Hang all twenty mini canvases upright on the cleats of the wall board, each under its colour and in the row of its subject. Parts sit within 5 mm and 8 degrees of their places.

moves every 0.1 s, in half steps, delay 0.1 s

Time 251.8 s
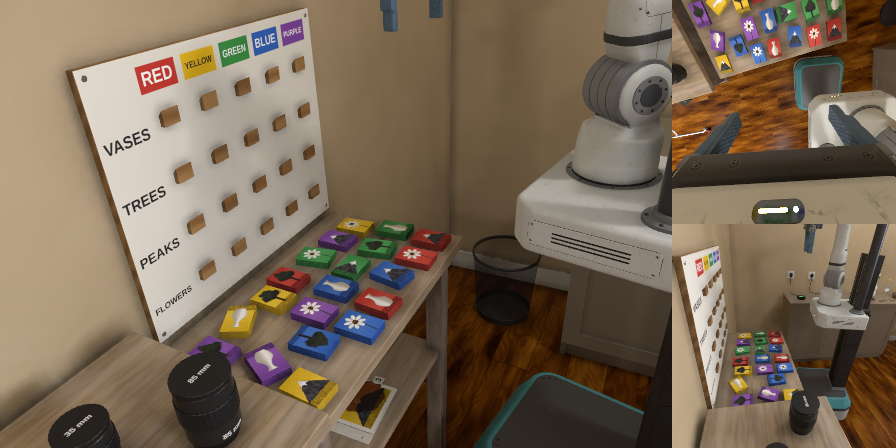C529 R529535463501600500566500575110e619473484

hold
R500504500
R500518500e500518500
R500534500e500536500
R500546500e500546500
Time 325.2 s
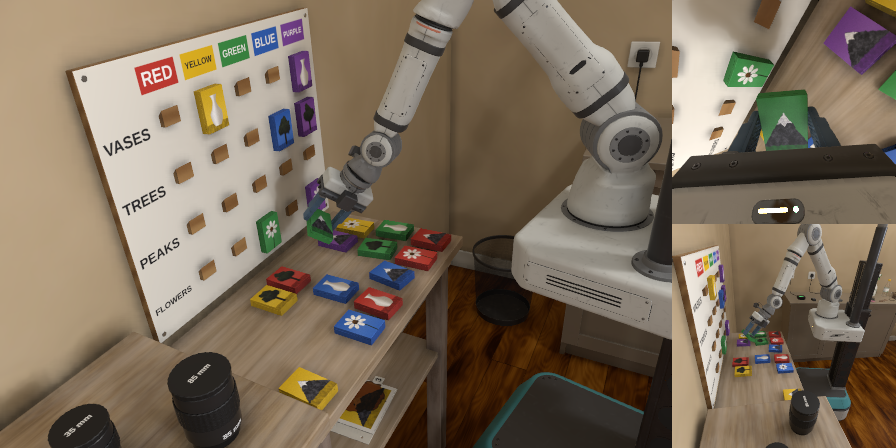C529 R477641507436575516576560525055e561517492

R475472506532484517500
R475474506533486515500
R476474504533488515500
R476474504535488516500
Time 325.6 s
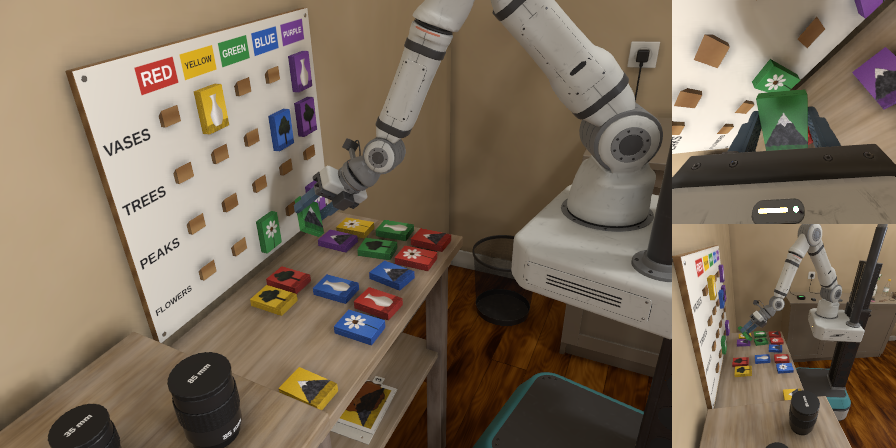C529 R472636508426564522566560545055e560518491

R475474506535490514500
R475474506535492514500
R475474506535494514500
R478474505536494512500
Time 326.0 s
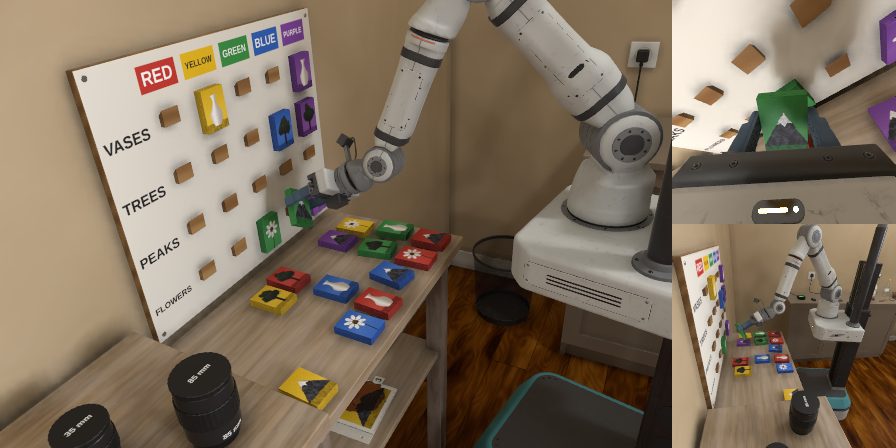C529 R466630509417547531554551567055e557520489

R478476505537496510500
R477474507537498510500
R477476507537500510500
R478478505539500511500
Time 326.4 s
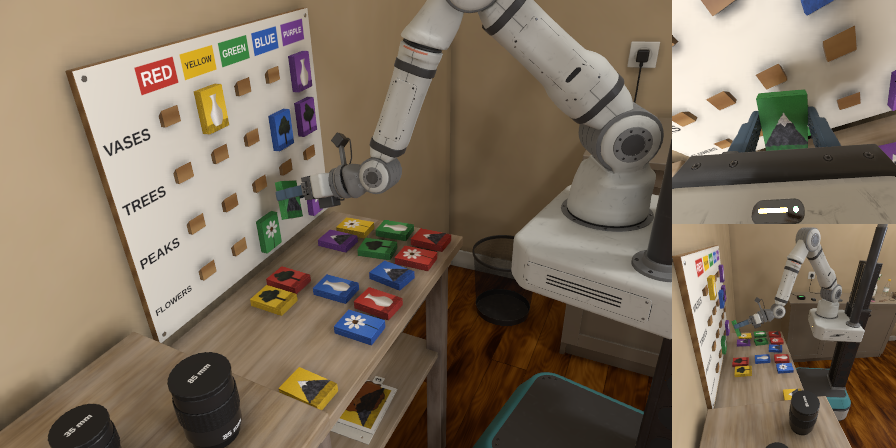C529 R461625511413530539548535581055e553524487

R478476505540502509500
R479478508538504508500
R479480508535506509500
R483484508530506507500
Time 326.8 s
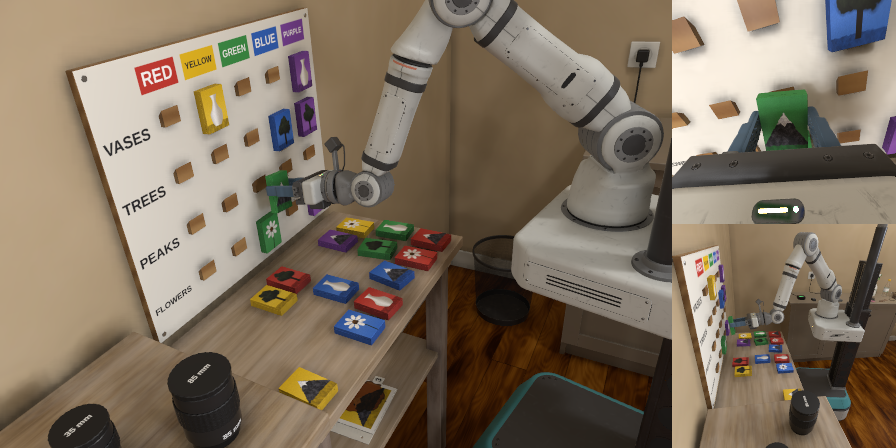C529 R456620512412512546547514587055e548529485

R486490507522506505500
R494494504512504503500
hold
R501498498502500501500
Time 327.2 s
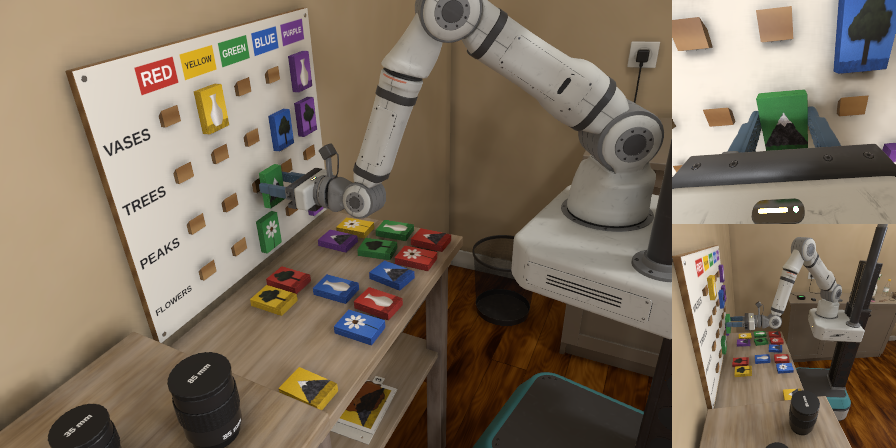C529 R453618513414501550550501586055e544534485

hold
R500500500
R497500503
R484500510
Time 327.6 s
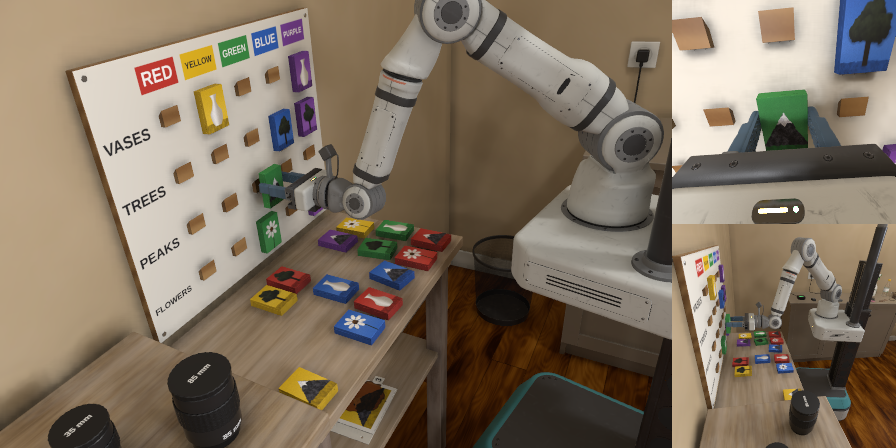C529 R453618513414500550550500586055e544534485

R472500518
R470500517
R478504514
R488516508
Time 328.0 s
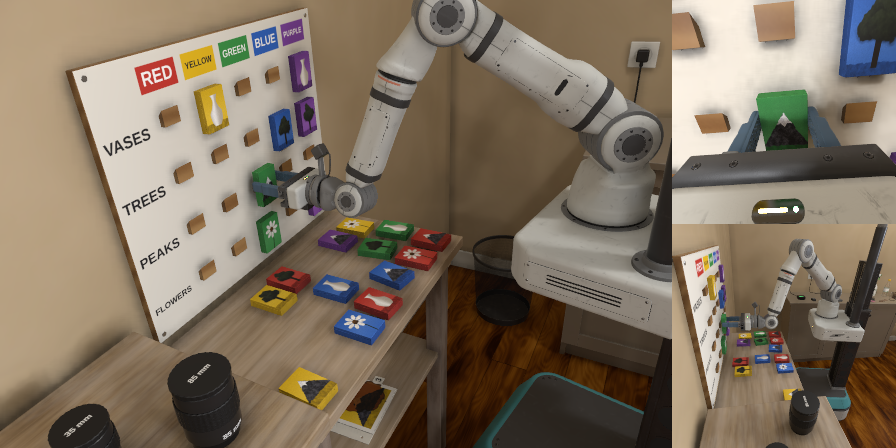C529 R448618516414500551551500586055e543536486

R492524503
R497520501
hold
hold
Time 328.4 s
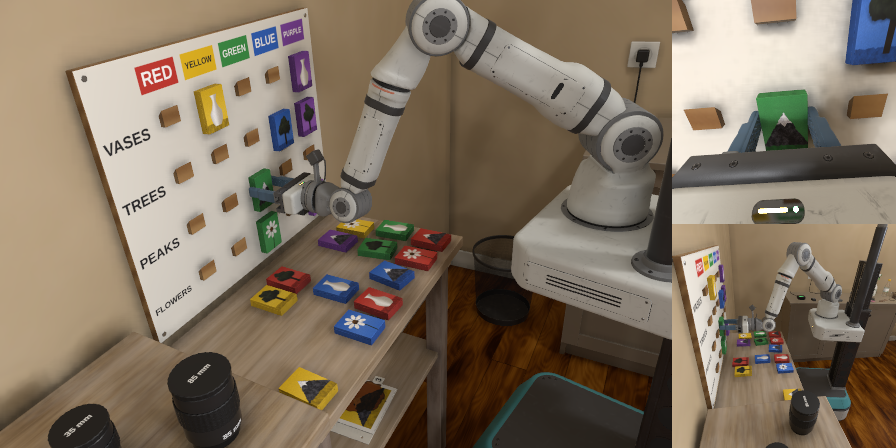C529 R446622517414500550550500586055e540539487

R502500501500500500517
hold
hold
R501500498
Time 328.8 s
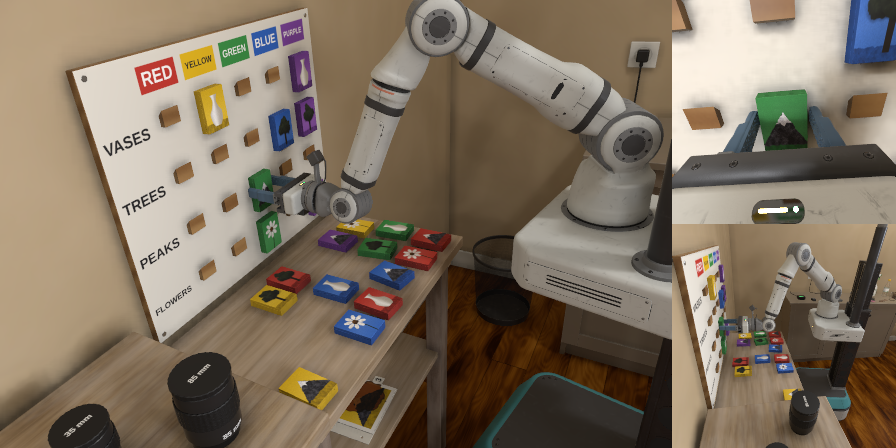C529 R446622518414500550550501586067e540539487

hold
hold
hold
R524500487492500488500
R545502474485498475500
